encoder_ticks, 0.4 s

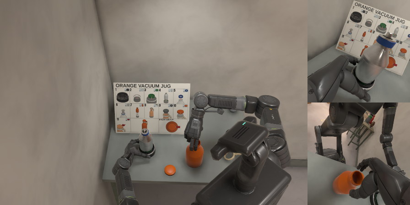R joints 59 53 -64 102 108 -85 -76, 361 -197 172, 0 0 -100, -50 86 0, 67, tips 15 4 125, 24 86 125, 6 87 125, -10 40 66, -22 39 59. L joints 42 12 -49 51 96 -34 -2, 574 -27 43, -17 -79 -59, -98 21 0, 96, tips 15 12 123, 24 -105 124, 6 -106 125, -10 -40 66, -21 -39 60. Torso joints 374. Base. Camera -180 473 1418, 53 -41 -74, -65 -76 -4
2719,2654,1320,3211,3279,1081,1179,67,15,4,125,24,86,125,6,87,125,-10,40,66,-22,39,59,2528,2186,1494,2627,3135,1657,2024,96,15,12,123,24,-105,124,6,-106,125,-10,-40,66,-21,-39,60,374,0,0,2048

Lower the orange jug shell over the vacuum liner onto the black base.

2716,2654,1316,3210,3277,1086,1177,54,15,9,125,24,76,125,6,79,125,-10,40,65,-21,39,59,2520,2151,1510,2574,3150,1664,1967,96,15,12,123,24,-106,124,5,-106,125,-10,-40,66,-21,-39,59,374,0,0,2048
